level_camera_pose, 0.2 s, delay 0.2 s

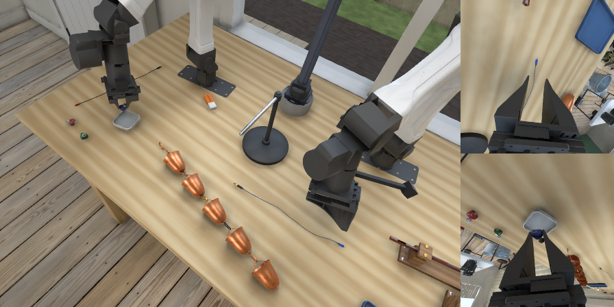R -274 616 590, -4 96 -29, 92 15 36, 21. L 289 599 245, -1 93 -38, -44 -34 -83, 30. Camera 672, 4 82 57, 100 -5 0
R432654397496596471592515536021 L572650311499593462456466417030

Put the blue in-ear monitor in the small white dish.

R432661395500596474590511541017
